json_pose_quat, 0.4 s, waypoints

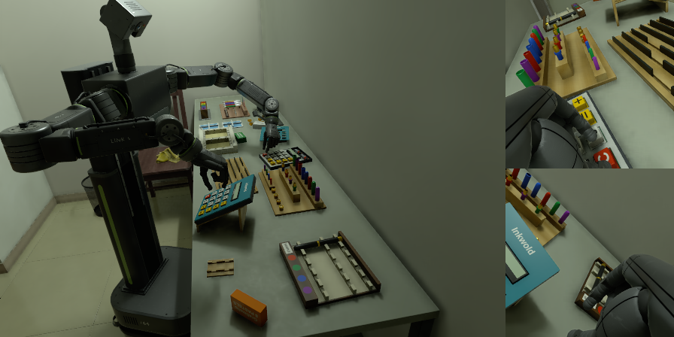R 472 -316 212, 0 0 -100, 91 42 0, 14, tips 13 21 105, 13 58 106, 6 36 62, -8 33 55, -18 33 50. L 465 302 48, -31 -19 -93, -53 85 0, 13, tips 12 -22 104, 13 -57 106, 5 -36 61, -8 -34 53, -19 -34 47. Base. Camera 777 -1018 640, -25 86 -45, 97 24 -7
{"right": {"position": [0.472, -0.316, 0.212], "rotation": [0.000, -0.537, -0.844, 0.000], "gripper": 0.014, "thumb": [0.013, 0.021, 0.105], "index": [0.013, 0.058, 0.106], "middle": [0.006, 0.036, 0.062], "ring": [-0.008, 0.033, 0.055], "little": [-0.018, 0.033, 0.050]}, "left": {"position": [0.465, 0.302, 0.048], "rotation": [0.178, 0.273, -0.944, 0.051], "gripper": 0.013, "thumb": [0.012, -0.022, 0.104], "index": [0.013, -0.057, 0.106], "middle": [0.005, -0.036, 0.061], "ring": [-0.008, -0.034, 0.053], "little": [-0.019, -0.034, 0.047]}, "base": [0.000, 0.000, 0.000]}

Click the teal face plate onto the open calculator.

{"right": {"gripper": 0.013, "index": [0.012, 0.058, 0.105], "ring": [-0.008, 0.034, 0.055]}, "left": {"position": [0.465, 0.302, 0.062], "rotation": [0.179, 0.273, -0.944, 0.051], "thumb": [0.013, -0.022, 0.104], "middle": [0.005, -0.036, 0.062], "ring": [-0.008, -0.033, 0.056], "little": [-0.018, -0.033, 0.050]}}
